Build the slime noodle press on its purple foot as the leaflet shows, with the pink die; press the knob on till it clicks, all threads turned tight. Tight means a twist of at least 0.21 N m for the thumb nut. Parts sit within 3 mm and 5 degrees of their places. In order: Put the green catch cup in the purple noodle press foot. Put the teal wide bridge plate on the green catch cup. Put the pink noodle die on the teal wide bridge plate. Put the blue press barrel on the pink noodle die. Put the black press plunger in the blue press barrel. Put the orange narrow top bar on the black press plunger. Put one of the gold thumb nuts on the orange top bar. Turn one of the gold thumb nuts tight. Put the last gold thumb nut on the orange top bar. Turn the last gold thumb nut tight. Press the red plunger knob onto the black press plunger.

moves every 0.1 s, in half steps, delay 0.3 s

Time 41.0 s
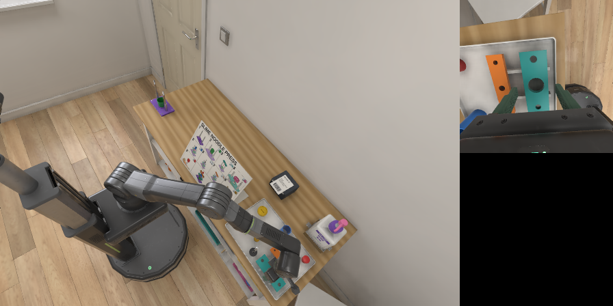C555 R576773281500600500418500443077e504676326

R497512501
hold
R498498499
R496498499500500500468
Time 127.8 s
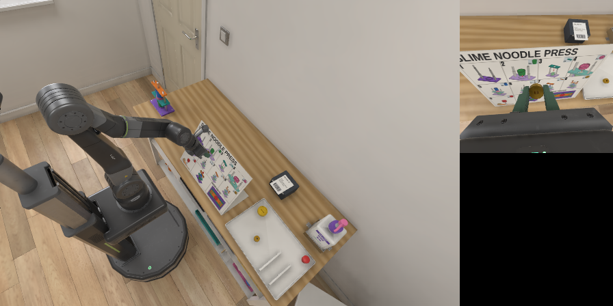C555 R492719407545586525562489423027e406609357

R432508617508474507500
R432508617508476509500
R432508617506478508500
R431508614506478506500
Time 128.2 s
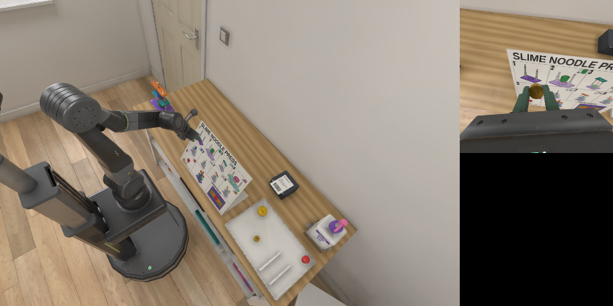C555 R478720432536586537577495436027e410609360

R431508614506480506500
R429510614503482509500
R430510612499482510500
R430510610490484511500
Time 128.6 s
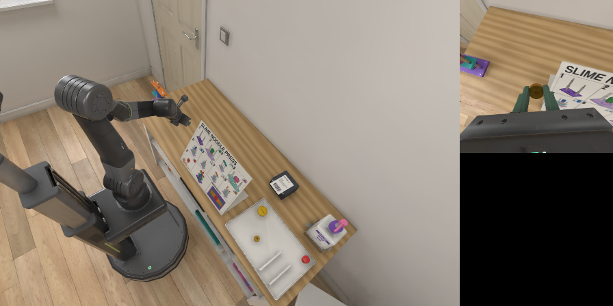C555 R463722457526585546586501450027e414610372

R429512607481484513500
R428514605472484514500
R427514602467486512500
R427512600463486511500
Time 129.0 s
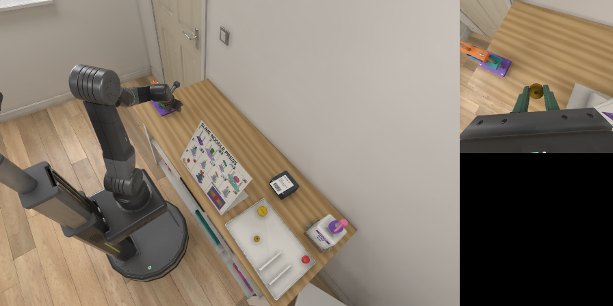C555 R448724481514590542592504461027e415613389

R430510597463486509500
R432510598466486508500
R435512597471486505500
R449518586480488502500
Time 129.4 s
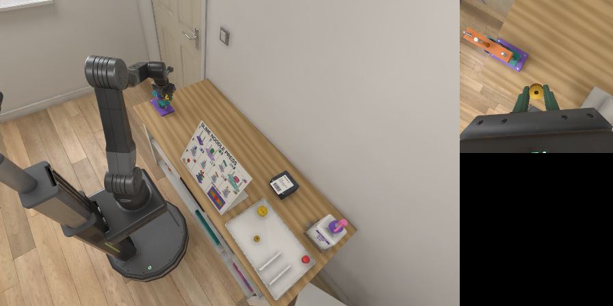C555 R434727500504598520595502468027e413620408

R468526574491492501500
R491534552497494501500
R509536530
R511522512
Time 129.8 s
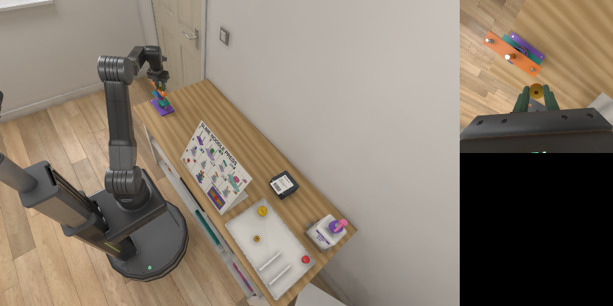C555 R421732522500600500598500478027e408639436

hold
hold
R499496497
hold
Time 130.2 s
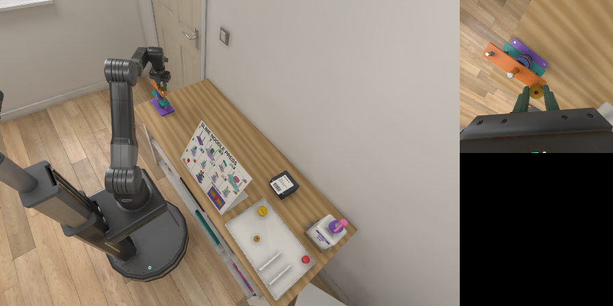C555 R422737527500600500598500479027e409644441

hold
R501498496
hold
R501496496
hold
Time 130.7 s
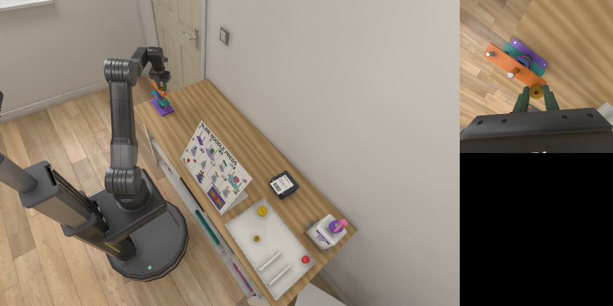C555 R422737527500600500598500479027e409644441

hold
R501500498
R501504496
R501508496
R499508496
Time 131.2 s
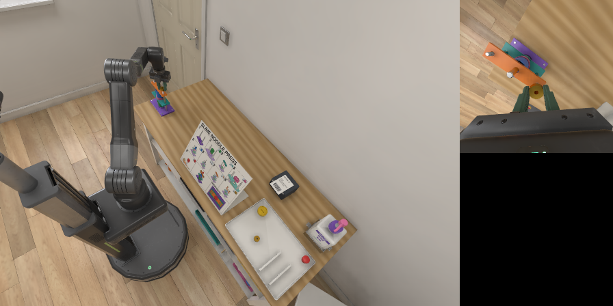C555 R423737527500600500598500479027e409644441

R499508496
R499508496
R501508498
R501508498
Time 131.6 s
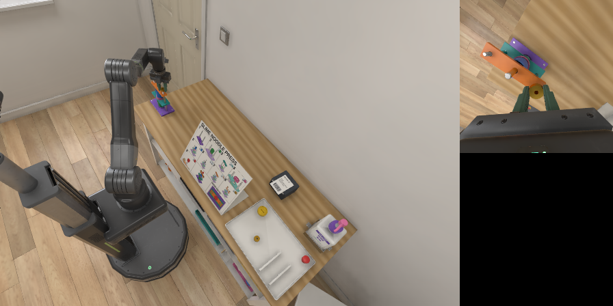C555 R423739527500600500598500479027e409644441

R499508497
R499508497
R501506498
hold
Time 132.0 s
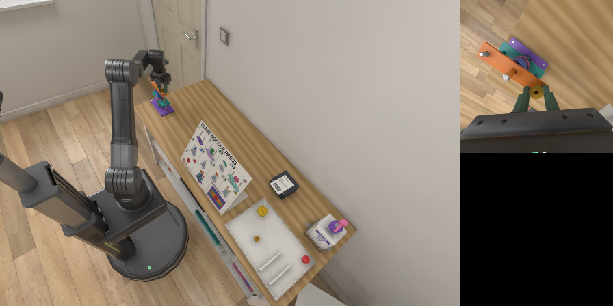C555 R423741526500600500598500479027e409645442

hold
R501504498500546500504
R499504497500592500500
R499504497500610500500
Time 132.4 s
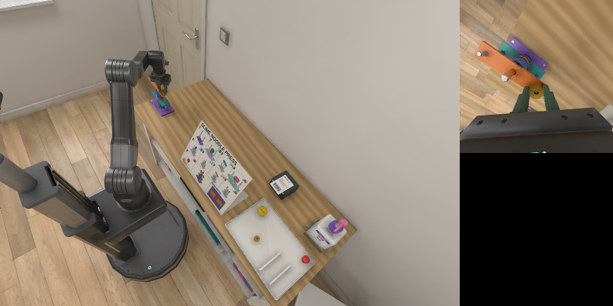C555 R423742526500600500598500479027e409646442

R501504498499612502500
R501504498499612502500
R501504496500610500500
R501504496500610500500
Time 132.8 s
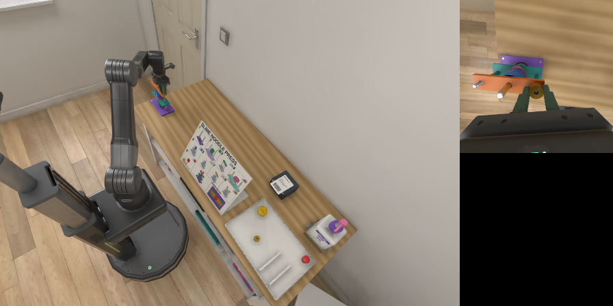C555 R423742526500600500557500418027e409646443

R501504496499612502500
R501504496499612502500
R501504496500612500500
R501504496500612500500
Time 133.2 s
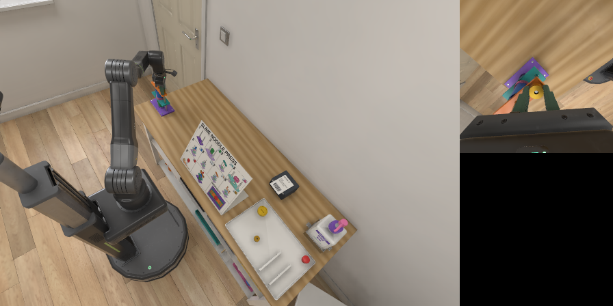C555 R423742526500600500478500402027e409646443

R501504496500612500500
R501504496500612500500
R499504496499612502500
R499504496499610502500
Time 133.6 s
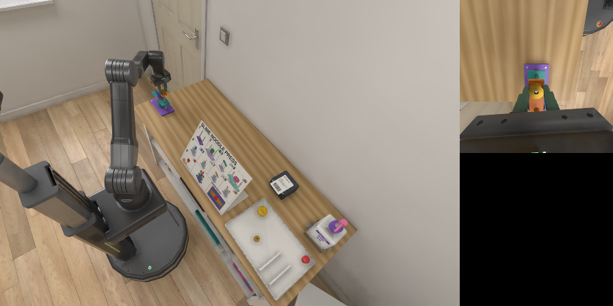C555 R423742527500600500418500442027e409646443

R499504496500610500500
R499504496500612500500
R499502496499612502500
R499502496499612502500
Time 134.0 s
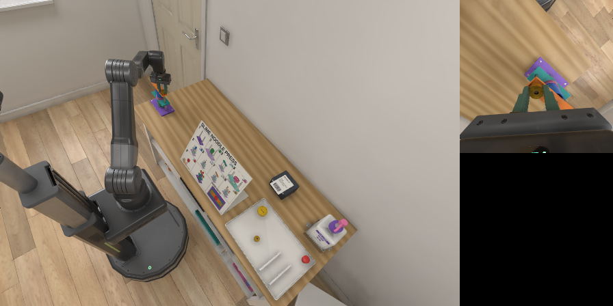C555 R423742527500600500402500521027e409646443

R499502496500612500500
R499504496500612500500
R499504496501610503500
R499504496501610503500
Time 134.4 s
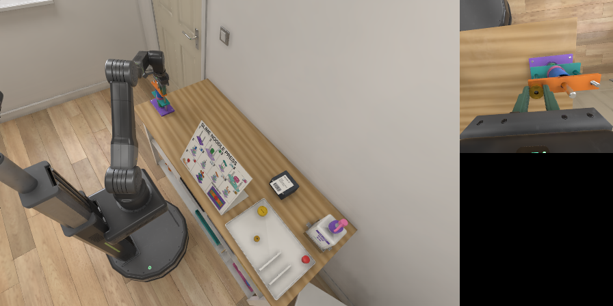C555 R423742527501600500450500587027e409646443

R499502496500612500500
R499502496500612500500
R499502497500612500500
R499504497500612500500
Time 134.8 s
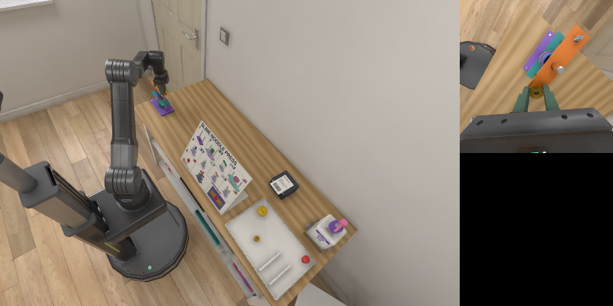C555 R423742526500600500540500591027e409646443

R499504497500604500510
R499504497500564500500
R499504497502524501500
hold
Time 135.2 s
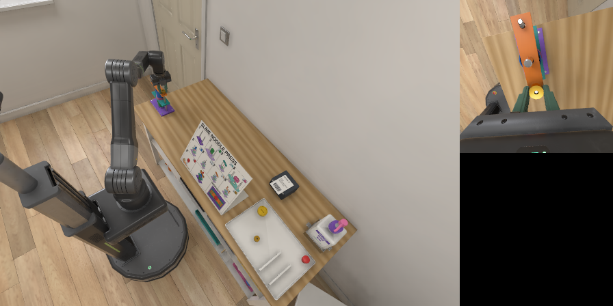C555 R423742526501600500591500542027e409646443

hold
R501498498500500500500
hold
hold
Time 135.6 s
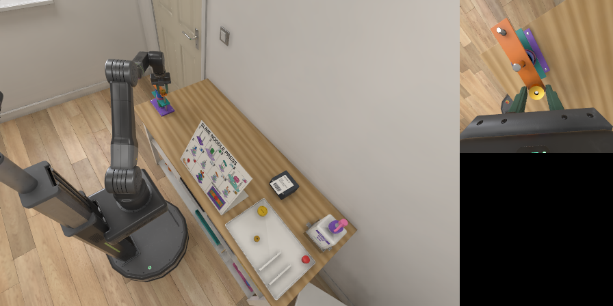C555 R423743526500600500597500523037e409646443

hold
R499498497500452500500
R499498497500406500500
R499498497500390500500
R501498496500388500500
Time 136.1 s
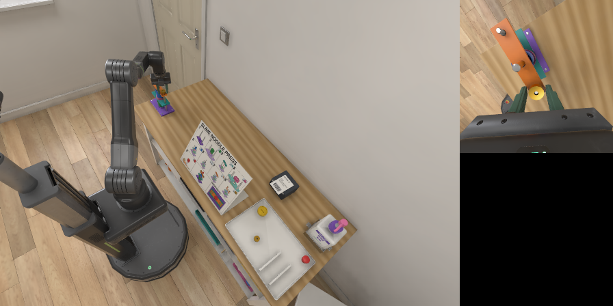C555 R423743526500600500596500528037e409646443

R501498496500388500500
R499498497500390500500
R499498497500388500500
R499498497500388500500
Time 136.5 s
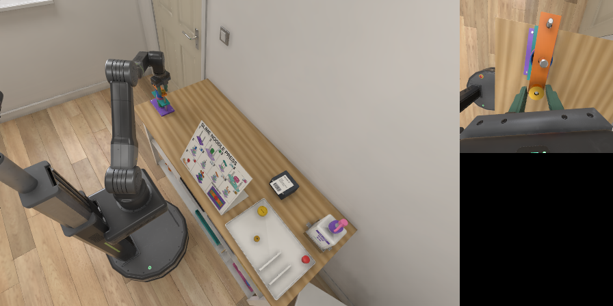C555 R423743526500600500544500590037e409646443

R501498498500388500500
R501498498500388500500
R501498496500390500500
R499498496500390500500
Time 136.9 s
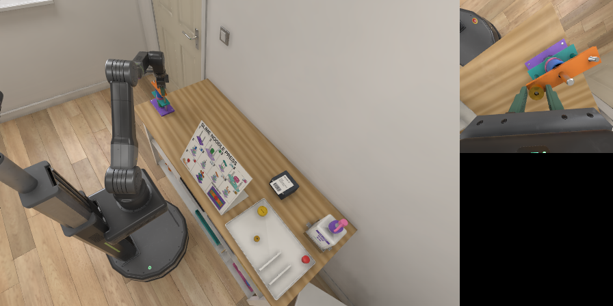C555 R423743526500600500462500593037e409646443

R499498497502388501500
R499498497502388501500
R501498498501388498500
R501498498501388498500
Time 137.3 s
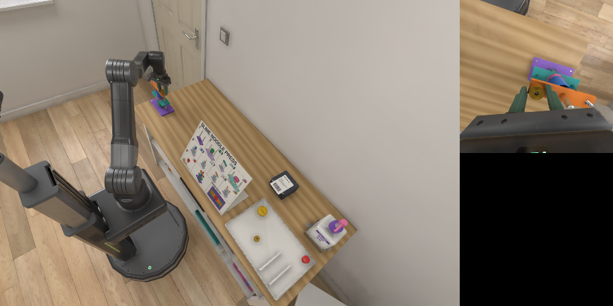C555 R423743526500600500406500533037e409646443

R499498497500388500500
R499498497500390500500
R501498498500390500500
R501498498500388500500
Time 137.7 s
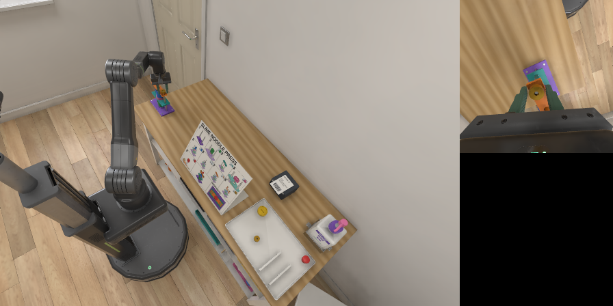C555 R423743526500600500413500451037e409646443

R499498496501388498500
R499498496503388499500
R499498497500388500500
R501498498500388500500
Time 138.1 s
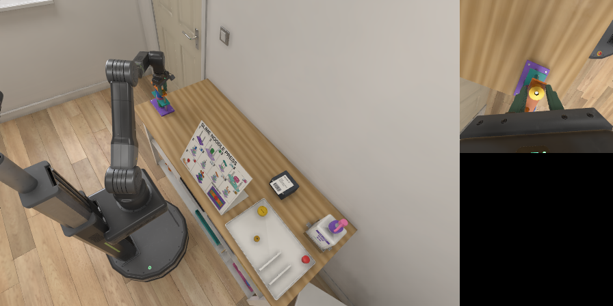C555 R423743527500600500478500402037e409646443

R499498497500390500500
R499496496500398500483
R501498498502436501500
R501498498502476501500
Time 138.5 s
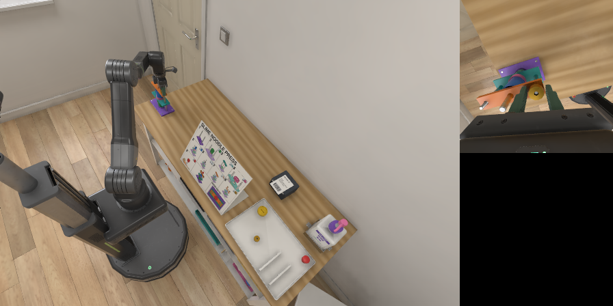C555 R423743526500600500559500419037e409646443

hold
hold
hold
hold
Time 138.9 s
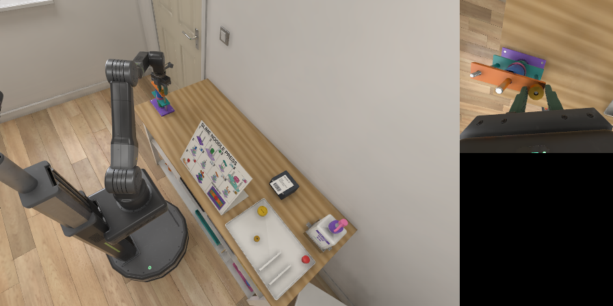C555 R423743526500600500586500448027e409646443

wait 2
R499498497500548500500
R499498497500594500500
R501498496500610500500
R501498496500612500500
R501498496500612500500
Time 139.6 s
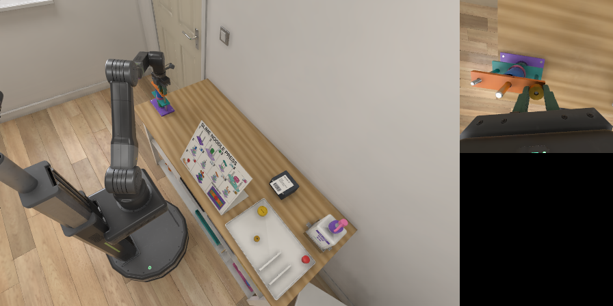C555 R423743526500600500570500429027e409646443

R499498496500612500500
R499498496499612502500
R499498496499612502500
R499498496500612500500
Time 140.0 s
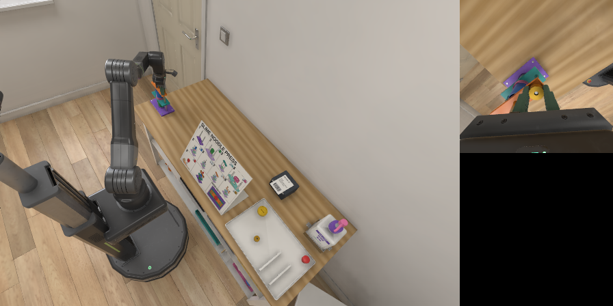C555 R423743526500600500494500400027e409646443

R499498496500612500500
R499498496499610502500
R499498496499610502500
R499498496500612500500
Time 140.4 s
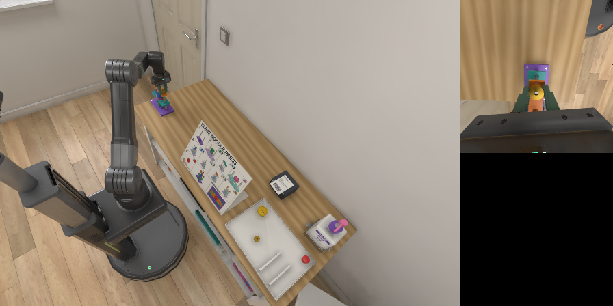C555 R423743526501600500415501448027e409646443

R499498496499612502500
R499498496499612502500
R499498496500612500500
R499498496500612500500
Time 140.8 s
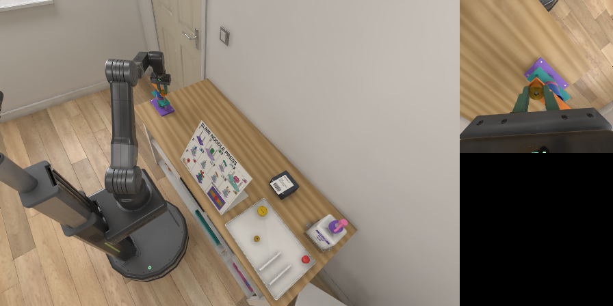C555 R423743527501600500402501518027e409646443

R499498496501612503500
R499498496502612501500
R499498496500612500500
R499498496499612502500
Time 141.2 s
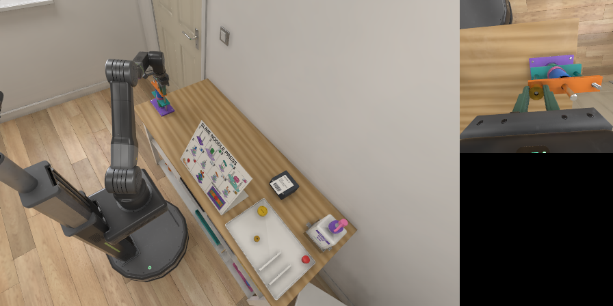C555 R423743526500600500458500591027e409646443

R499498496500612500500
R499498497500612500500
R499498497502612501500
R499498497502612501500
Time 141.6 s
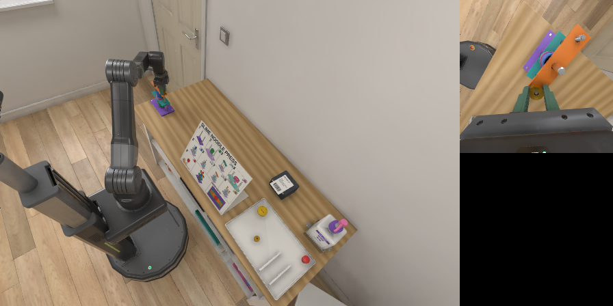C555 R423743526500600500530500595027e409646443

R499498497500604500510
R499498496500564500500
R499498497502522501500
hold
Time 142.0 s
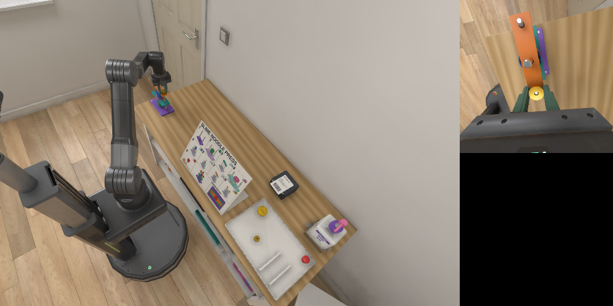C555 R423743526500600500595500533027e409646443

hold
hold
R501498496500500500500
hold
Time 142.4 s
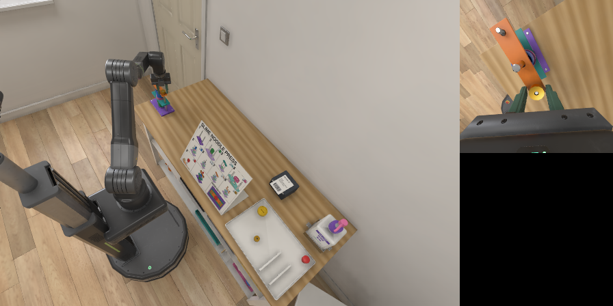C555 R423743526500600500597500523037e409646443

hold
hold
R499498497500452500500
R499498497500406500500
R501498498500390500500
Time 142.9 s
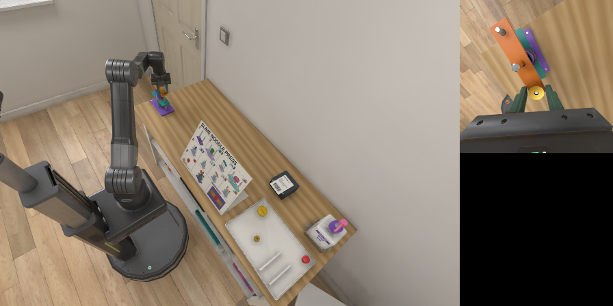C555 R423743526500600500597500523037e409646443

R501496498500388500500
R501498498500388500500
R499498497500390500500
R499498497500390500500
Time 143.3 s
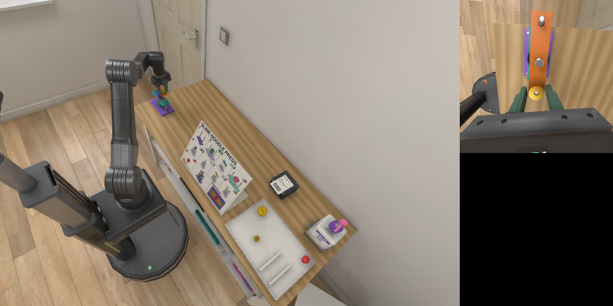C555 R423743526500600500562500578037e409646443

R499496497502388501500
R501498498502388501500
R501498496500388500500
R499498497501388498500
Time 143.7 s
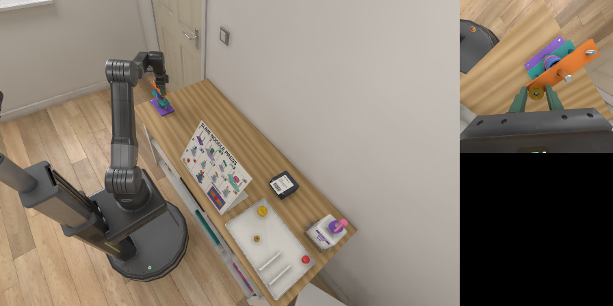C555 R423743526500600500473500596037e409646443

R499498497501388498500
R499498497500388500500
R501498498500390500500
R501498496500390500500
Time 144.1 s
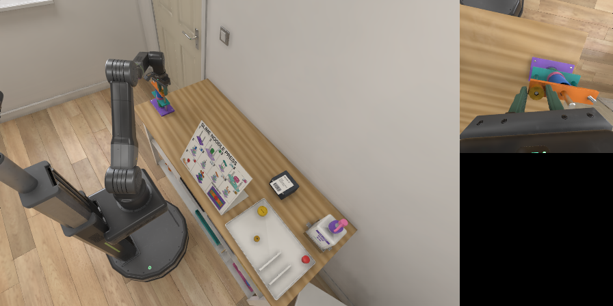C555 R423743526500600500415500552037e409646443

R499498496500388500500
R499498497500388500500
R501498498501388498500
R501498498501388498500
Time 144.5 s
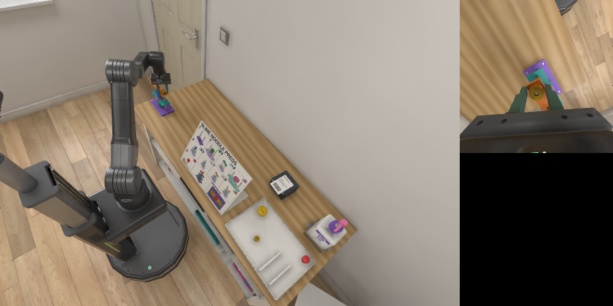C555 R423743526500600500408500461037e409646443

R499496497500388500500
R499498497500390500500
R499498496500390500500
R499498496500388500500
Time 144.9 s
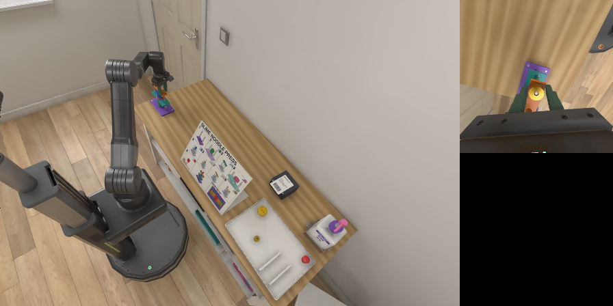C555 R423743526500600500468500405037e409646443

R501498498502388501500
R501498498502388501500
R501498498500396500483
R499498497500436500500
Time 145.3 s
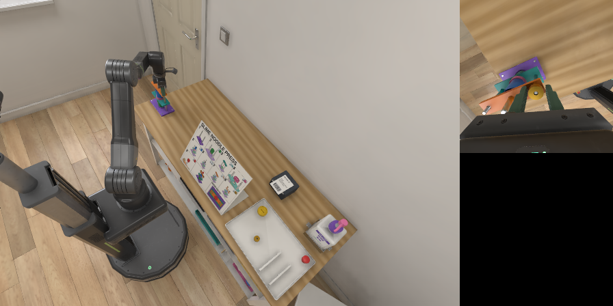C555 R423743526500600500550500413037e409646443

R499498497500478500500
hold
hold
hold
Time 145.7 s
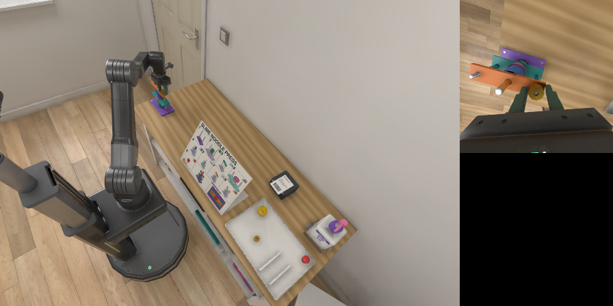C555 R423743526500600500585500448037e409646443

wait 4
R501498496
hold
hold
R501498496500546500500
R499498496500594500500
R501498496500612500500
R501498496500612500500
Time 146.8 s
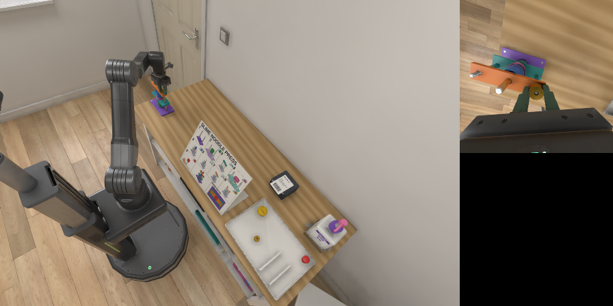C555 R423743526500600500583500444027e409646443

R501498496500612500500
R501498496500612500500
R501498496500614500500
R501498496500614500500
